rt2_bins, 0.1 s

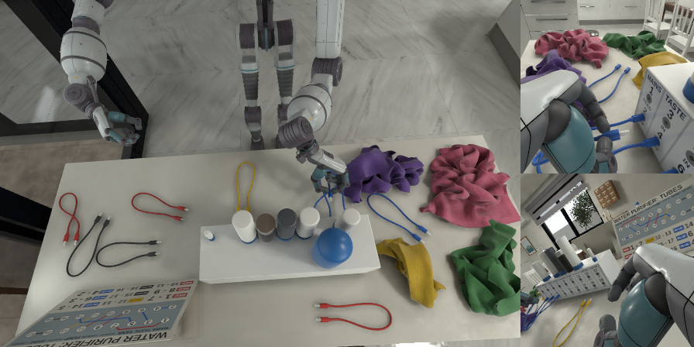R 475 -483 181, 9 90 -43, 98 -2 17, 12, tips 24 36 133, 26 81 135, 9 55 93. L 719 163 86, 54 -1 -84, 0 -100 1, 0, tips 23 -43 133, 28 -70 136, 9 -56 79. Base. Camera 1049 -53 970, -43 -2 -90, 6 100 -5

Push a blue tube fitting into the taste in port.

0 128 128 128 128 128 128 229 128 128 128 128 128 128 128 128 128 132 128 127 128 128 128 255 128 128 128 128 128 128 128 128 128 128 128 128
